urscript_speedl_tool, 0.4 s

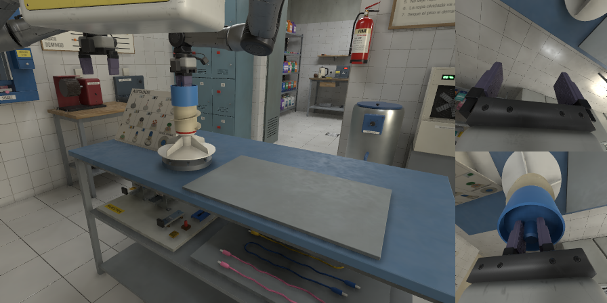R -168 87 1026, 0 100 0, 78 0 -63, 23. L -418 29 888, 0 100 0, 96 0 -29, 94. Base. Camera 404, 0 33 95, 100 -1 0

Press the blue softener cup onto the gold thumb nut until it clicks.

speedl(in_tool([0.000, -0.001, -0.005, 0.00, 0.00, -0.01]), a=5) # right
rq_move(150) # right
speedl(in_tool([0.000, 0.000, 0.000, 0.00, 0.00, 0.00]), a=5) # left
rq_move(0) # left
set_base([0.000, 0.000, 0.000])
